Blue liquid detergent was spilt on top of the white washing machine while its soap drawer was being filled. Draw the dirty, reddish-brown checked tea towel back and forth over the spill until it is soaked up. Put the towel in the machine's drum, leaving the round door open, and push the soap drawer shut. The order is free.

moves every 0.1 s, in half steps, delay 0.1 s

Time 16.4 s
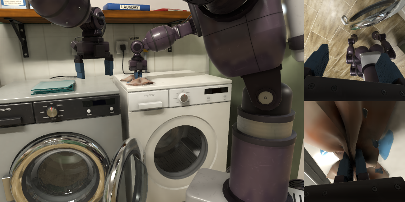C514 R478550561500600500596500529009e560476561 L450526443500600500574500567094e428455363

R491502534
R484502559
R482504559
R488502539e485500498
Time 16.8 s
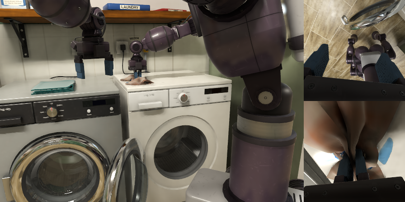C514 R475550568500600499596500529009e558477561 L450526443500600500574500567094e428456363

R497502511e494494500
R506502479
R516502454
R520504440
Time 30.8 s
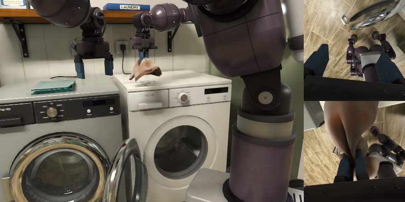C514 R488521515500600500596500529009e560463561 L450526443500600500574500567094e428456362

R513504559
R519506588
R523510602
R524510610
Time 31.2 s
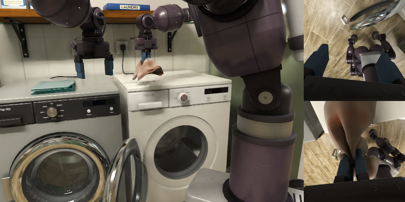C514 R491522532501600500596500529009e571461562 L450526443500600500574500567094e428456362

R524508610
R524508610e544484500
R523512608e533488499
R521528600e525500499
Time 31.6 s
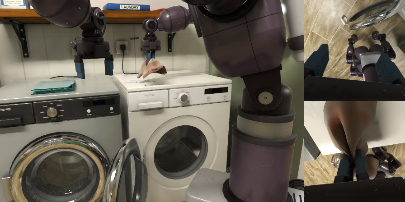C514 R496524552500600500596500529009e579459563 L450526443500600500574500567094e428456363

R518546584e513512500
R513572552e499524502
R505592524
R499590504
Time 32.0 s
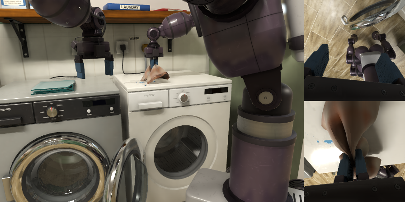C514 R499539567501600499596500529009e581463563 L450526443500600500574500567094e428456363

R499572502
R496546516
R493526525
R499510496
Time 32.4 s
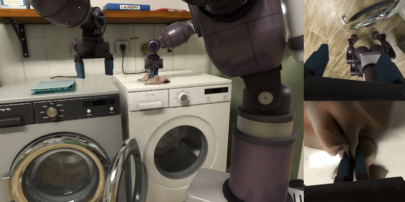C514 R498549570500600499596500529009e578469563 L450526443500600500574500567094e428456362

R512494463
R514458463
R503420480
R479404492
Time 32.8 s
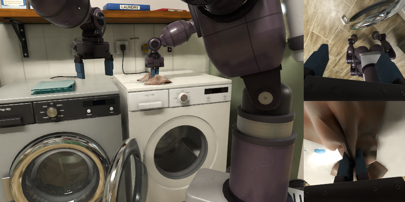C514 R500541565500600500596500529009e581465563 L450526443500600500574500567094e428456363

R456418492e475476499
R424454491
R407494489
R426542490
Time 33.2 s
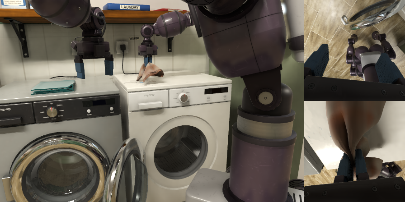C514 R486531563501600499596499529009e570465563 L450526443500600500574500567094e428456363

R459574495
R485584498
R497574497
R505550482
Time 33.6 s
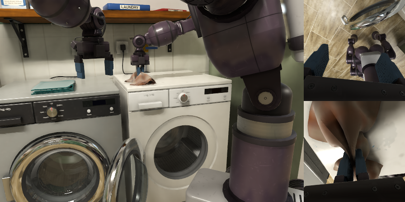C514 R480546562501600499596499529009e562474562 L450526443500600500574500567094e428456362

R511528472
R504512493e500498500
R495506524
R488506543
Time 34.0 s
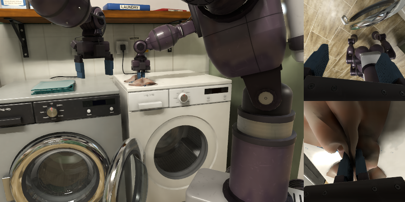C514 R480549561500600500596500529009e562475562 L450526443500600500574500567094e428456363

R489506541
R501504504
R511504468
R512504463
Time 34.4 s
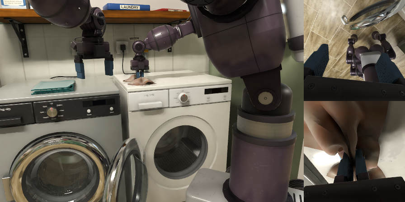C514 R480549562500600500596500529009e562475562 L450526443500600500574500567094e428456363

hold
R497506518
R490504543
R495504526
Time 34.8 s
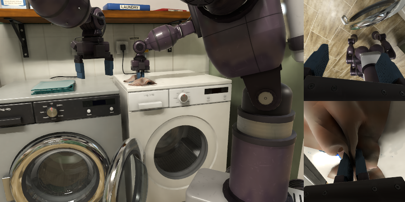C514 R480549563500600500596500529009e562475562 L450526443500600500574500567094e428456363

R504504491
R514502461
R518498447
R515464458
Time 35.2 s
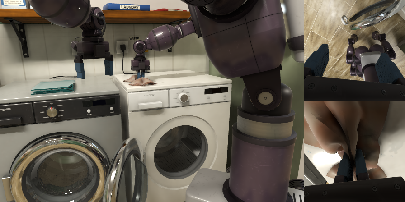C514 R481549558500600500596500529009e563475562 L450526443500600500574500567094e428456363

R508426477e516456504
R504402484
R504402478
R507416454
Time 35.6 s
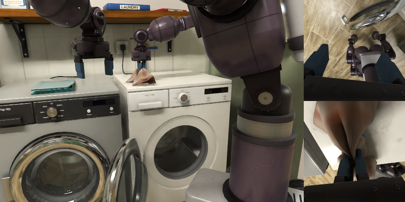C514 R483534554500600500596500529009e566468562 L450526443500600500574500567094e428456362

R508434429
R512460407
R513482394
R516494389e478496496
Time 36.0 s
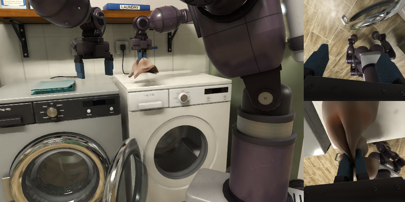C514 R485522535500600500596500529009e566462562 L450526443500600500574500567094e428456363

R513494394e472496496
R510494414
R509500437
R503500468
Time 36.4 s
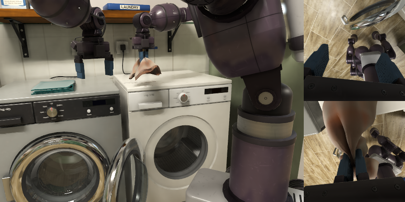C514 R488521516500600500596500529009e561462561 L450526443500600500574500567094e428456363

hold
hold
hold
hold
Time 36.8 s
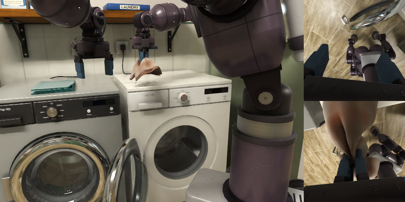C514 R488521515500600500596500529009e560462561 L450526443500600500574500567094e428456362

hold
hold
hold
hold
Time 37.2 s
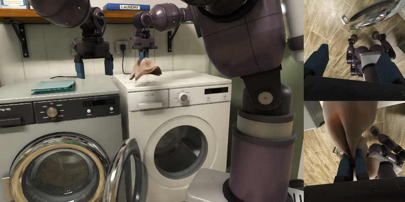C514 R488521515500600500596500529009e560462561 L450526443500600500574500567094e428456362

hold
hold
hold
hold
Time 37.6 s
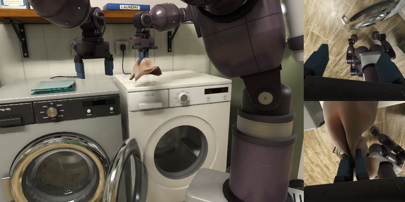C514 R488521515500600500596500529009e560462561 L450526443500600500574500567094e428456362

R508510477496502501500
R517520451495504504500
R525534430493504504500
R529542421488504503500
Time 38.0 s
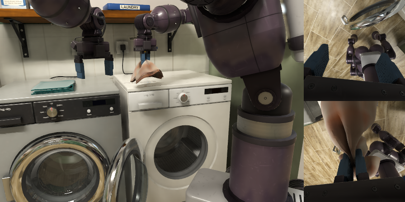C514 R491525506498600497596502526009e559465561 L450526443500600500574500567094e428456362

R533554420483502505500
R533562426479500506500
R534572438479500508500
R534580451478500511500e523552500
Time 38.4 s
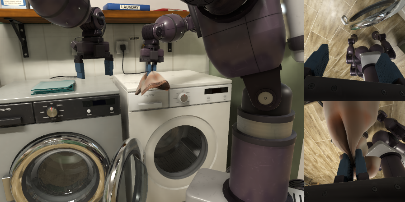C514 R497536492495599485596508525009e557473561 L450526443500600500574500567094e428456363

R537586470479502512500e540548503
R538588489483504513500e555548503
R539590505487508514500e563546502
R540590515492512515500e566538499
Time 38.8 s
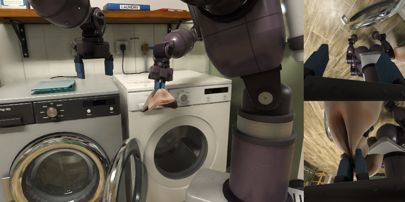C514 R505554487486595472596520521009e565484561 L450526443500600500574500567094e428456362

R545588524496518514500
R546584530500522513500
R549582534501524512500
R549580538504526513500
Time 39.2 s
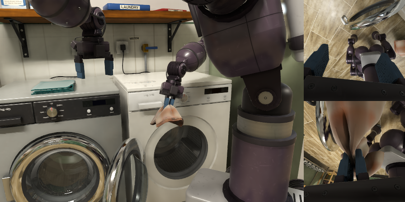C514 R514573492473592473595530507009e579492561 L450526443500600500574500567094e428456362

R549574538508530512500
R546568537510530512500
R536554529507524508500
R525536522506518507500
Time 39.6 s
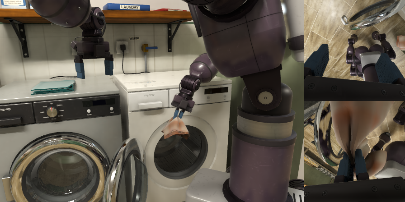C514 R524588499461591484592537490009e596500557 L450526443500600500574500567094e428456362

R514518511503510503500
hold
hold
hold
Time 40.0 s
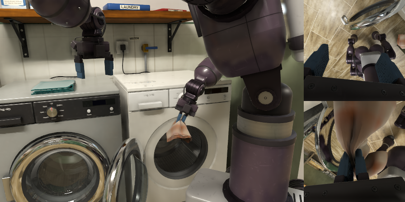C514 R527592501459590488591539485009e601504555 L450526443500600500574500567094e428456363

hold
hold
R500504500500502500500e511514495 L500506500499500498500e496512499
R501518498e531542485 L498522501e487548498
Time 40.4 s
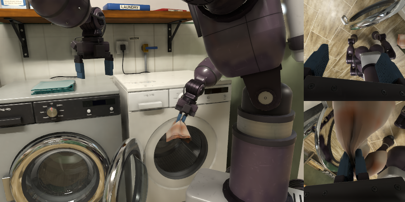C514 R526592502459590488591539485009e602504554 L450526443500600500574500567094e428456363

R507538496499502498500e543568477 L498542501499500496500e474588497
R506550498499500496500e546584472 L498556501e468608499
R504558499e546590466 L498562501498500499500e467612501
R502552499e540580467 L500552500e470600503
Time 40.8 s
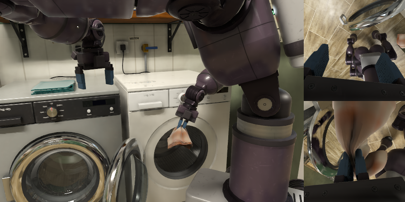C514 R528603501461591487592537484009e611521549 L449538443503600499574499567094e422478362

R502544499e533570470 L502544499e472588504
R498536499e528562473 L500538500e472580504
R498538501e528562469 L500538500e473582506
R497536503501502502500e534566459 L500534500501500502500e475582507
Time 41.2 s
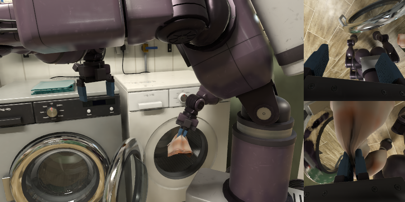C514 R528612501461591487592537485009e617535543 L450547443502600499574499567094e416496364

R494530502501502504500e537566450 L500526500e476580509
R493518504e538562445 L500510500501500504500e476572511
R493504504501500504500e531544449 L500498500501500504500e488544508
R497496503e518520468 L500494500
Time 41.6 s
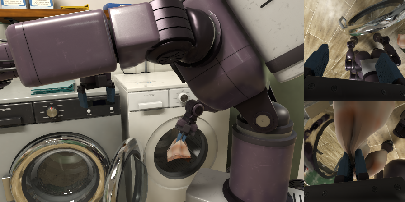C514 R527616501460591488591538484009e623545535 L449550443501600499574500567094e412509365

Re506506486
R503504497500502500500
hold
hold
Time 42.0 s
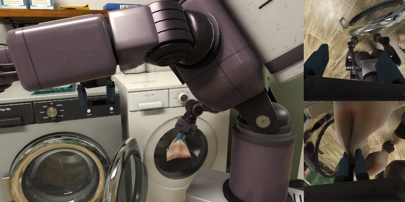C514 R526615502458590488590540484009e625548530 L449549443500600499574500567094e412510366

hold
hold
R500502500
hold
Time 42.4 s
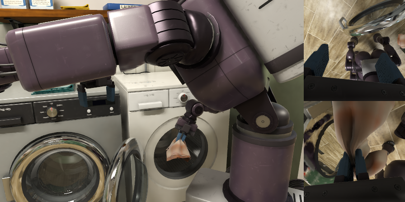C514 R526615502458590489590540484009e625548530 L449549443500600499574500567094e412511366

hold
hold
hold
hold
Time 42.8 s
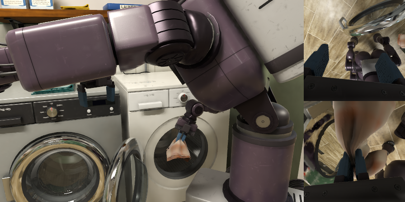C514 R526615502458590488590540484009e625548530 L450549443500600499574500567094e412511366

hold
hold
hold
hold
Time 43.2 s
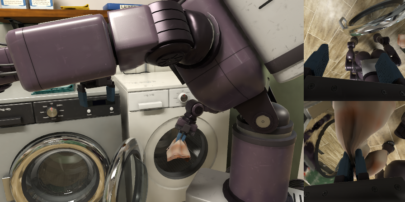C514 R526615502458590488590540484009e625548530 L449549443500600499574500567094e412511366

hold
hold
hold
hold
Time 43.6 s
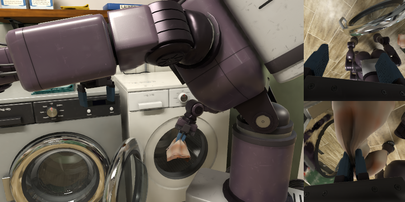C514 R526615502458590488590540484009e625548530 L450549443500600499574500567094e412511366

hold
hold
hold
hold
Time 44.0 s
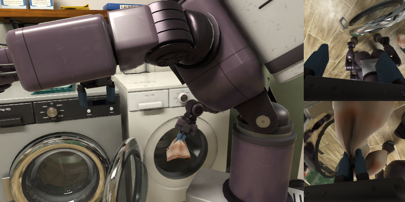C514 R526615502458590488590540484009e625548530 L450549443500600499574500567094e412511366

hold
hold
hold
hold
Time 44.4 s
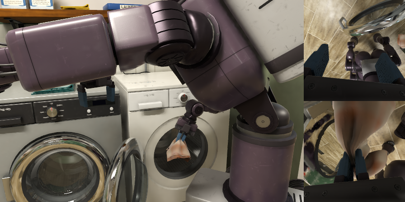C514 R526615502458590488590540484009e625548530 L450549443500600499574500567094e412511366

R505510517504508501500
R508520535509518504500
R513532550512526507500
R513544559514532511500e529518442
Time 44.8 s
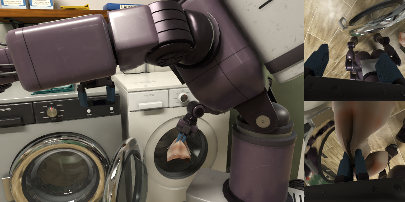C514 R528619508456590498587543477009e629550524 L450549443500600499574500567094e412511366

R514554561514534513500
R510560557513532517500
R508566556514530521500
R506570557515528523500
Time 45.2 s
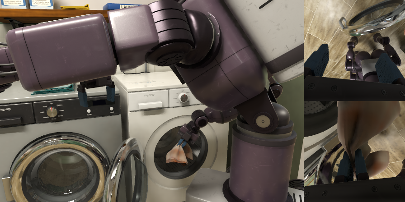C514 R530632521447583518574555463008e633557508 L450549443500600499574500567094e412511366

R503572560514528525500
R498570565514528525500
R495564574515528523500
R492556586516528520500
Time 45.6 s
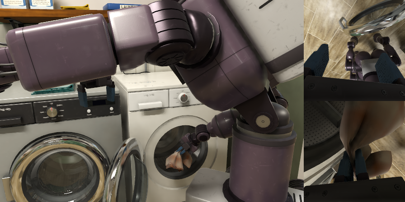C514 R530645533440572534558569456008e629566494 L450549443500600499574500567094e412510366

R490550595515530516500
R490544601514530513500
R488540603513530509500
R487540604512530507500
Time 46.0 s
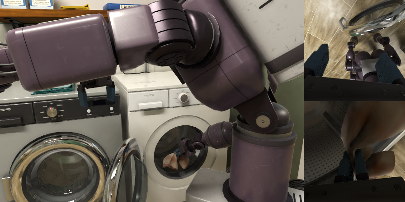C514 R528656553442561554540579454008e614579483 L450549443500600499574500567094e412510366

R483546601509528504500
R481554593508524498500
R477568580502518493500
R474578562497512490500
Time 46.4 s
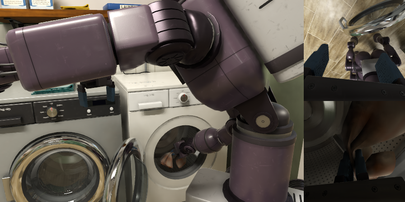C514 R525669576454557568532582453008e585589487 L450549443500600500574500567094e412510366

R478570538495508489500
R482554518495504491500
R490530507
R495508504498500499500
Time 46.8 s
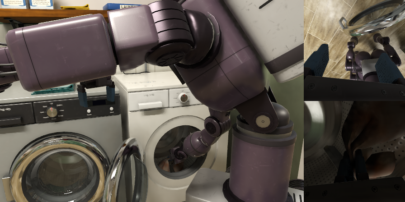C514 R521681581459561568535579450008e568590496 L449549443500600499574500567094e412510366

R500500500
hold
hold
hold
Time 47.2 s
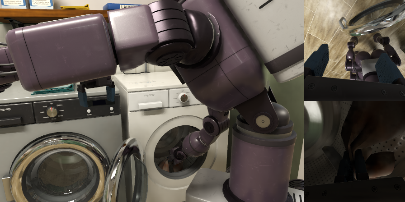C514 R521681581459562567535578449008e568590496 L449549443500600499574500567094e412511366

hold
hold
hold
hold
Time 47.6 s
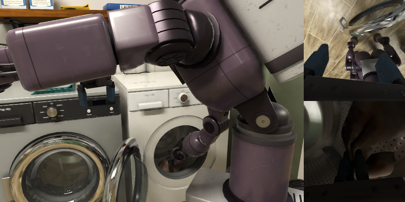C514 R521681581459562567535578449008e568590496 L449549443500600499574500567094e412510366

hold
hold
hold
hold
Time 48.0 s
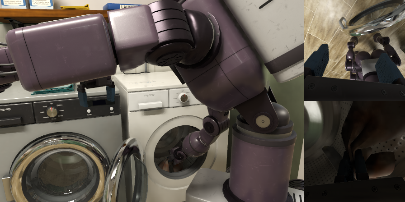C514 R521681581459562567535578449008e568590496 L449549443500600499574500567094e412510366

hold
hold
R500500500500500500540
R500500500500500500540
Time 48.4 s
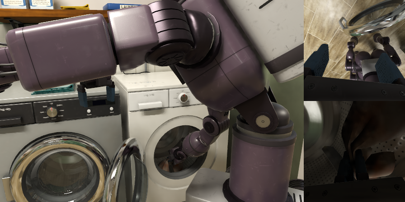C514 R521681581459562567535578449008e568590496 L449549443500600499574500567094e412510366

R500500500500500500540
R500500500500500500540
R500498500500500500540
R500498500500500500540
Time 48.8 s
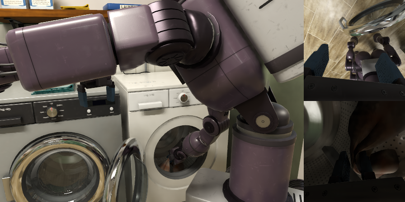C514 R521680581459562567536578449036e569590496 L450549443500600499574500567094e412510366

R500500500500500500540
R500502500500500500529
hold
hold
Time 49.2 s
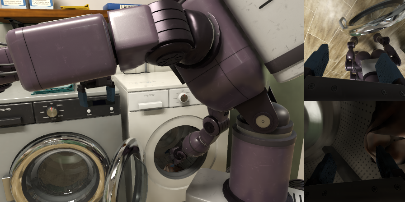C514 R521681581459562567536578449080e568590496 L450549443500600499574500567094e412511366

R503484497503500503500
R512458492504500507500
R520436475505498509500
R523422456505492511500
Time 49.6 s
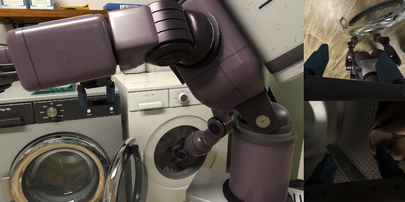C514 R523673579457559568533581451080e578590490 L450549443500600499574500567094e412511366

R522426431501486510500
R519438413495480506500e622468469
R514448404494476502500e616458485
R512456399491474498500
